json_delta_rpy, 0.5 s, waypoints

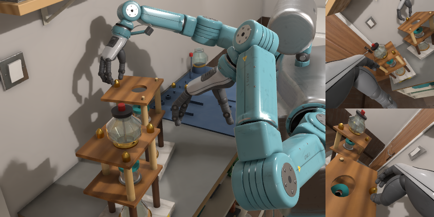R 660 -84 329, 0 3 -100, 51 86 3, 29, tips 15 25 124, 24 69 125, 6 69 125. L 341 269 401, 0 0 -100, -100 0 0, 96, tips 15 12 123, 21 -106 124, 4 -106 125. Base. Camera 280 1045 878, 17 -85 -50, -98 -17 -6

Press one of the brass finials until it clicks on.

{"right": {"position": {"x": 1.4, "y": 2.6, "z": 11.2}, "rotation": {"roll": -1.9, "pitch": -0.1, "yaw": -0.5}, "grip": 0.13, "thumb": {"thumb_x": -0.3, "thumb_y": 8.6, "thumb_z": 0.0}, "index": {"index_x": 0.0, "index_y": -8.1, "index_z": 0.0}, "middle": {"middle_x": 0.0, "middle_y": -10.2, "middle_z": 0.1}}, "left": {"position": {"x": 0.0, "y": 0.2, "z": -0.1}}}
